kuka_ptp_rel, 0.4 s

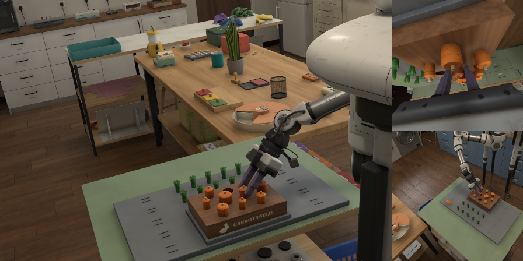R joints 69 106 -110 121 -49 35 123, 665 46 98, 11 64 -76, -98 18 1, 30. Torso joints 673. Base. Camera -287 671 784, 82 -42 -39, -50 -86 -12

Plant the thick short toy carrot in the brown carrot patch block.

PTP_REL {A1 1.11, A2 -0.18, A3 1.91, A4 -0.28, A5 0.40, A6 1.89, A7 -2.59}
GRIP(35.4)
